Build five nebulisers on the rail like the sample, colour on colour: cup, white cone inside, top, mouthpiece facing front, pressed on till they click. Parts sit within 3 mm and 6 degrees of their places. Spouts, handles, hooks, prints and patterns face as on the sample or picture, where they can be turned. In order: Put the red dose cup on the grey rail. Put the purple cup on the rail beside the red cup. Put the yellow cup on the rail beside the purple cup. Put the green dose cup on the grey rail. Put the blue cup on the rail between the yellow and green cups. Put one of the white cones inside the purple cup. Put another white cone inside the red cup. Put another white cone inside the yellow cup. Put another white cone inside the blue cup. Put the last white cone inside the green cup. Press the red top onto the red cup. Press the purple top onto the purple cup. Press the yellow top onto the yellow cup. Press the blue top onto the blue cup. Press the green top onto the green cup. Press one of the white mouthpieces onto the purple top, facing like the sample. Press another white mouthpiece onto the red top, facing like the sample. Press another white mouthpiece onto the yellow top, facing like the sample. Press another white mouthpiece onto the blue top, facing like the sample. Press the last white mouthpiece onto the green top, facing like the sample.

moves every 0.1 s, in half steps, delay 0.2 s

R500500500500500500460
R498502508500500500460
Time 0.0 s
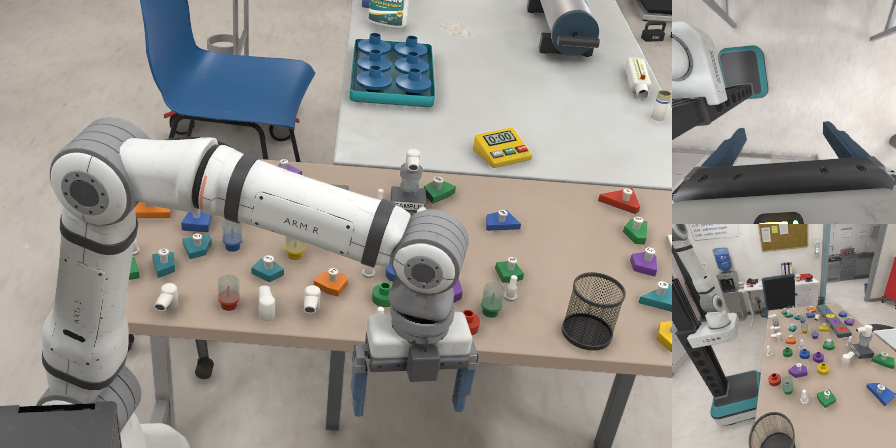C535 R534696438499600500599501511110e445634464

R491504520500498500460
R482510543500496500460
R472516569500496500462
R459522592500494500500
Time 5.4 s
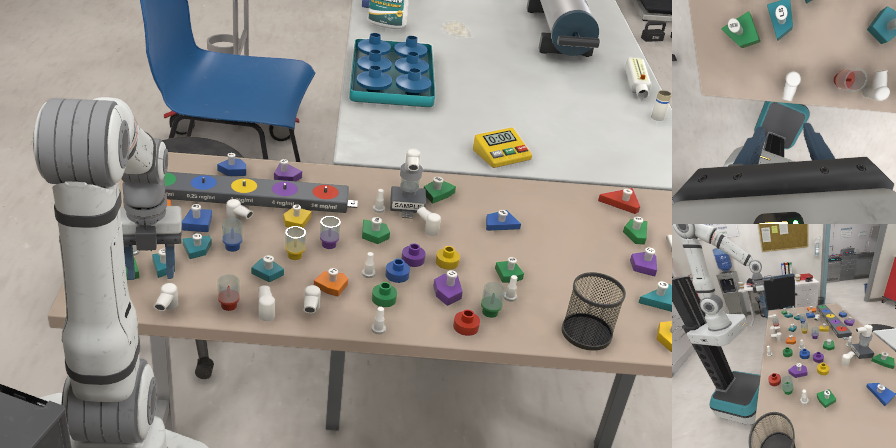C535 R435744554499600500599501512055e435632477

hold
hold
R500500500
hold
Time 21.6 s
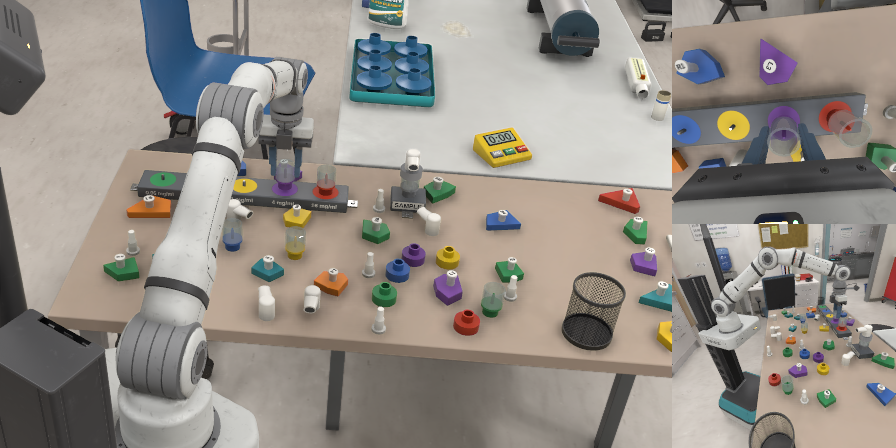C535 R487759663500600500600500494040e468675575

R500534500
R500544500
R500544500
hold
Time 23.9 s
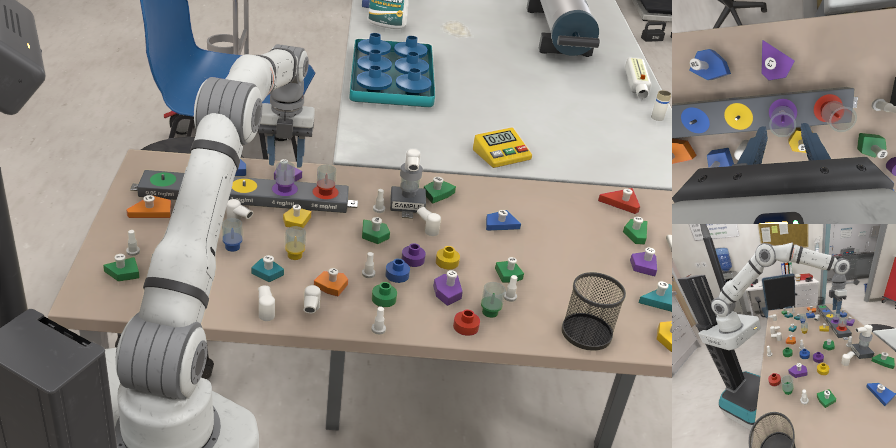C535 R488750660500600500600500494048e467672572

R521512376
R520520373
R521524376
R517524392
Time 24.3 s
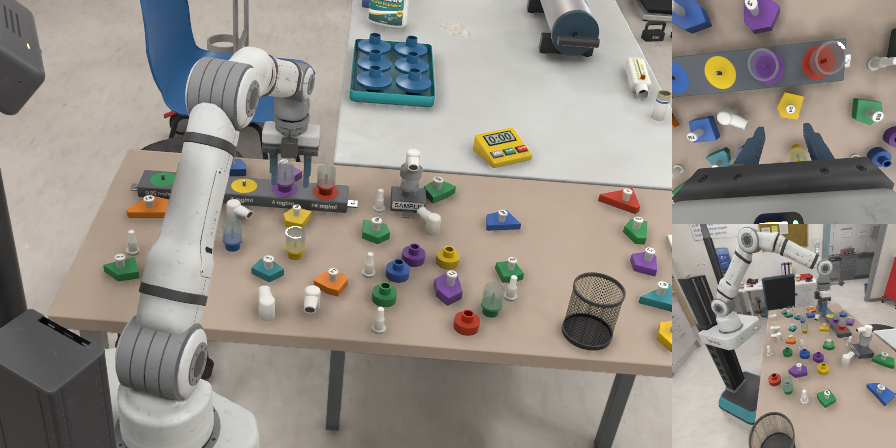C535 R491750636500600500600500494054e467655556

R513524413
R509522445
R505518471
R503512488
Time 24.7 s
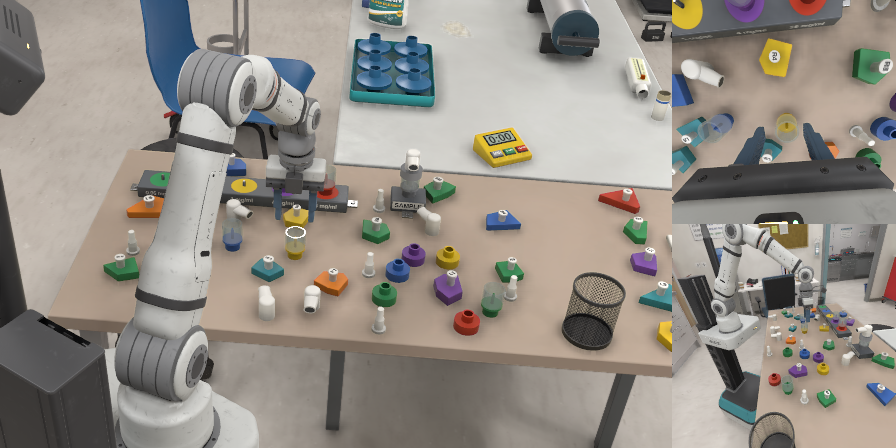C535 R494755614500600500600500494054e467646542

hold
hold
hold
R500512500
R500524500
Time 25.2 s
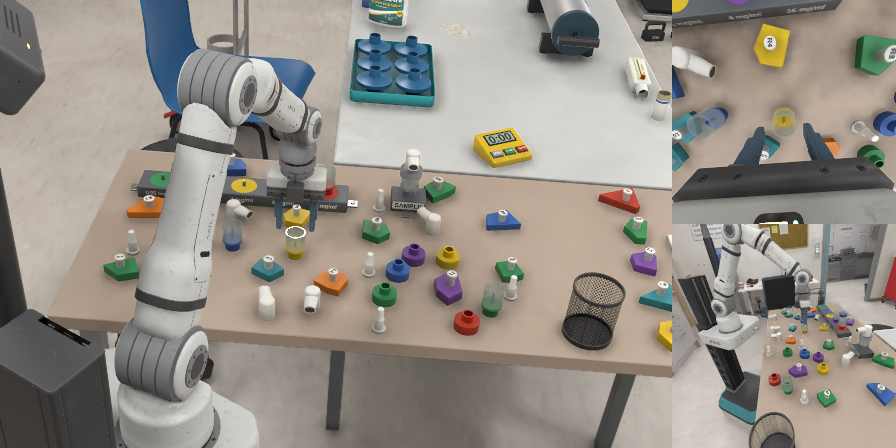C535 R495757612500600500600500494054e467645540

R500536500
R501540503
R501532503
R500520500500500500471
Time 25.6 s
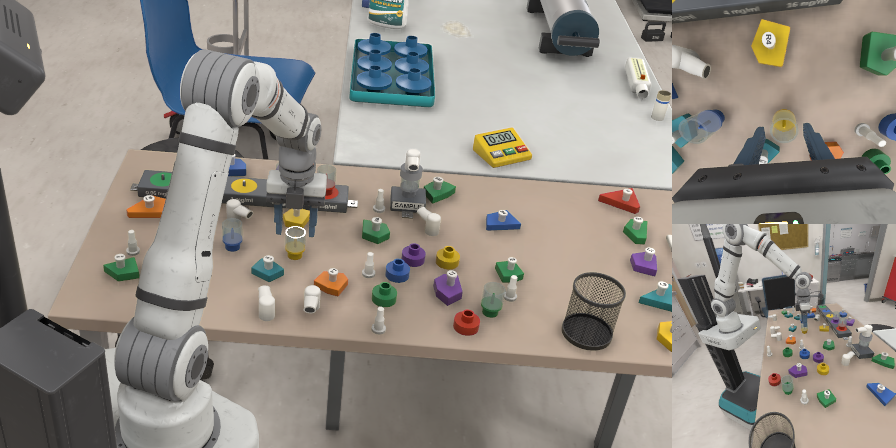C535 R495762612500600500600500494054e468647543

R500510500
hold
R500502500
hold
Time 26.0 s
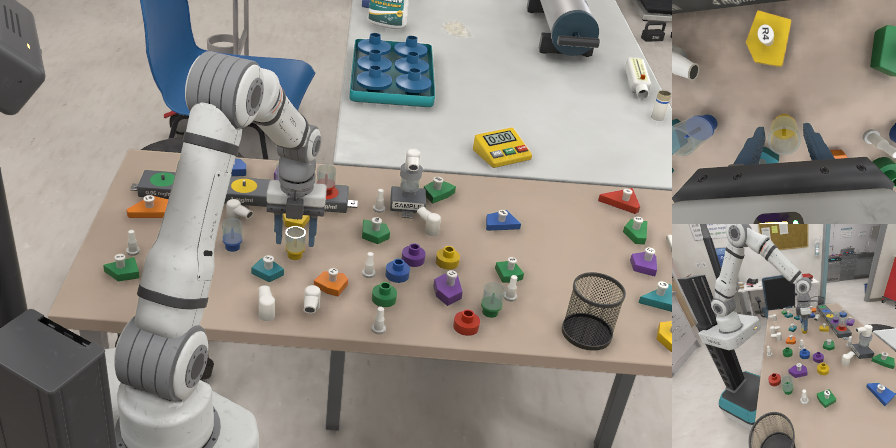C535 R495767612500600500600500494054e469648545

hold
R500488500
R500472500
R498446499
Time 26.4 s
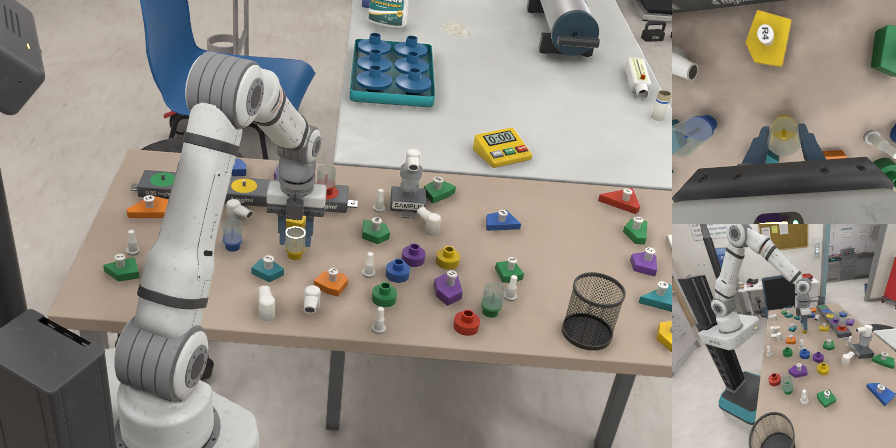C535 R495767612500600500600500494040e469648546

R498428499
R494430506
R490444517
R476462546
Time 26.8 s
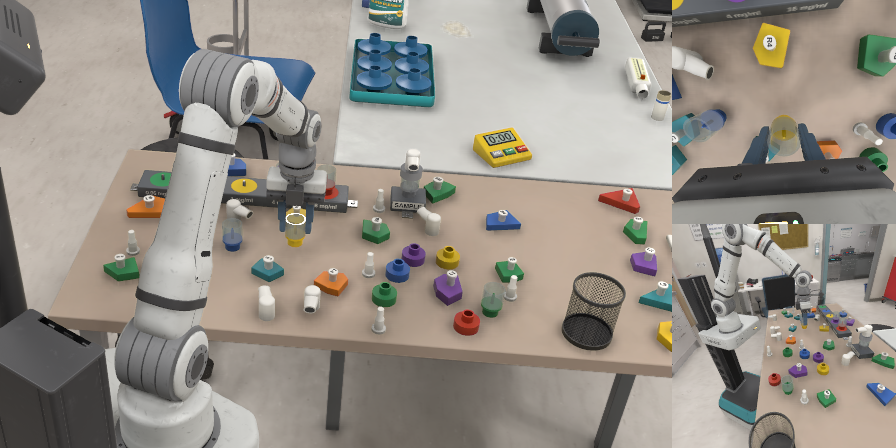C535 R495757612500600500600500494040e467645540

R459476571
R444488592
R438494603
R435496608
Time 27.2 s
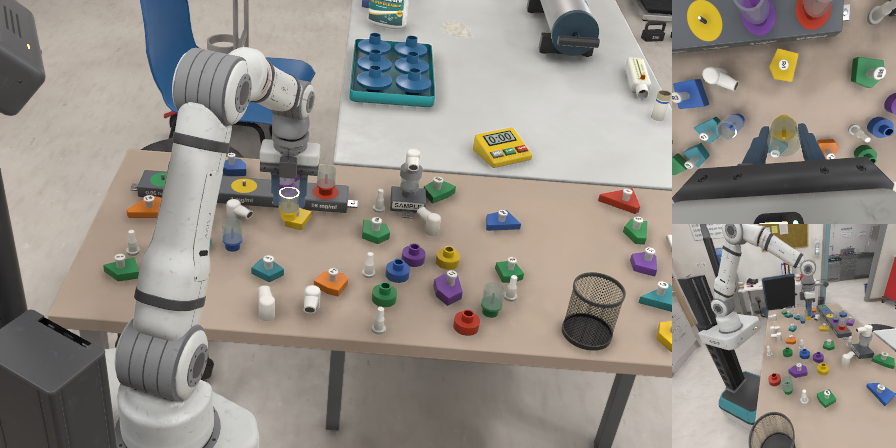C535 R490748621500600500600500494040e465646543

R435496608
R436500606
R440508599
R451524580
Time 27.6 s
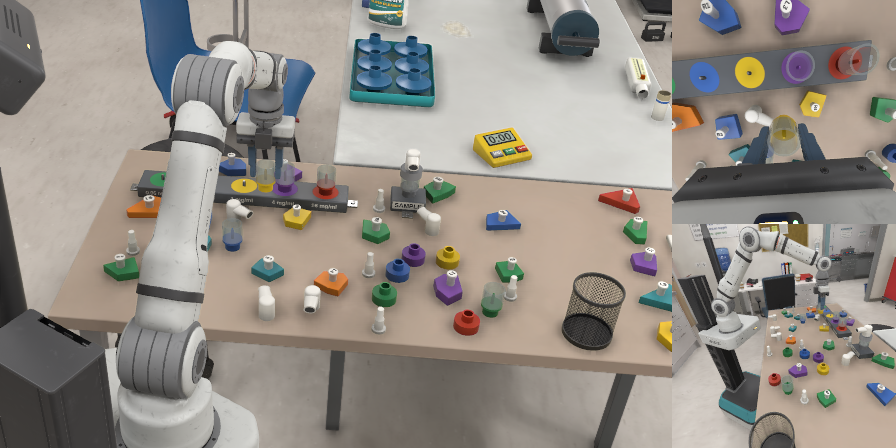C535 R476747645500600499600499494040e461656558

R464536558
R482534531
R493526512
R499512502
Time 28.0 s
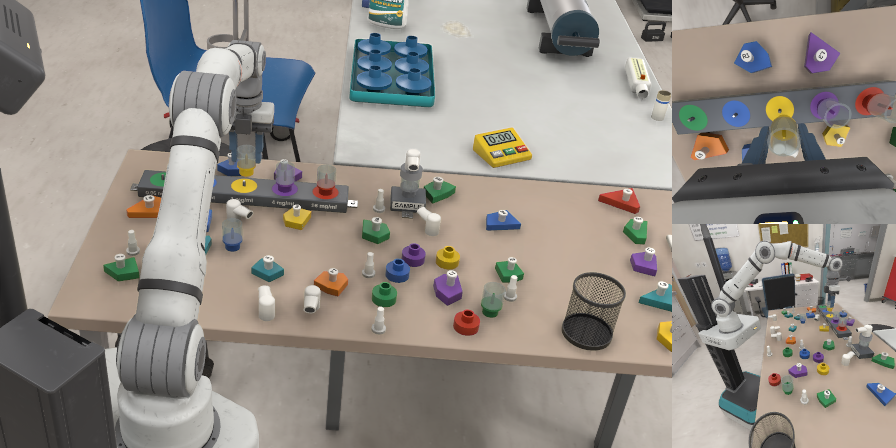C535 R466751662500600499600499494040e457670572

hold
hold
R501506498
R501512498
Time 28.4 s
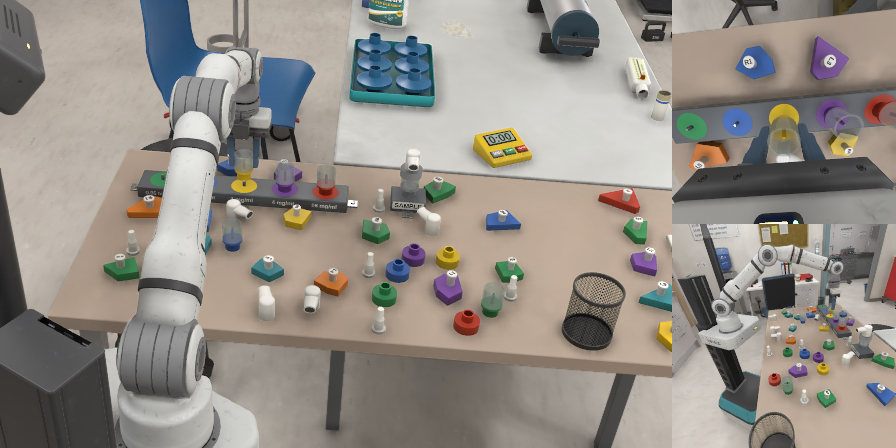C535 R465755664500600500600500494040e457672574

R500514500
R500516500
R498516499
R498516499
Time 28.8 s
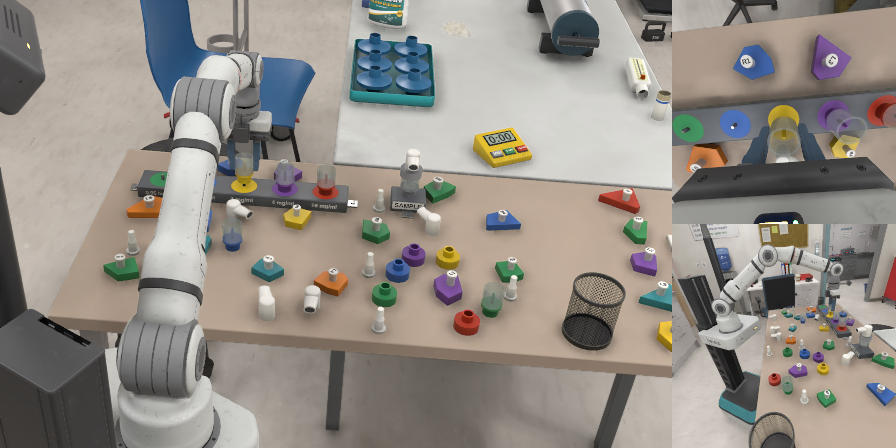C535 R465757664500600500600500494040e457673575

R500518500
R500522500
R500530500
R500538500
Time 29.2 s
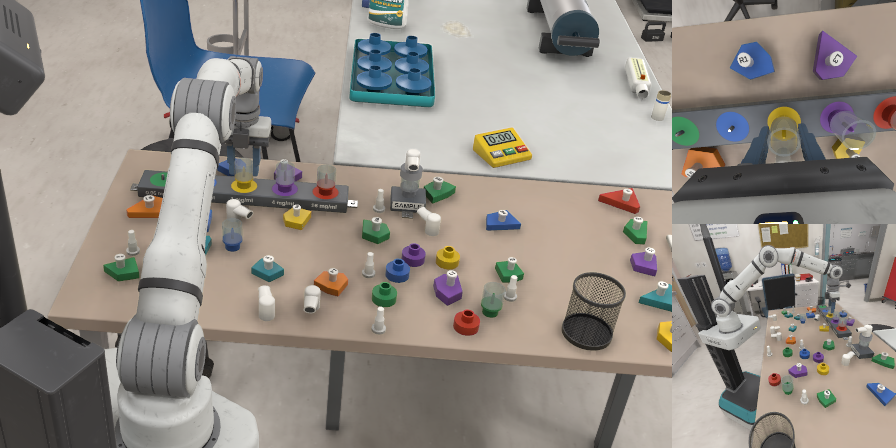C535 R465760664500600500600500494040e457673575

R500540500
hold
R500538500
hold
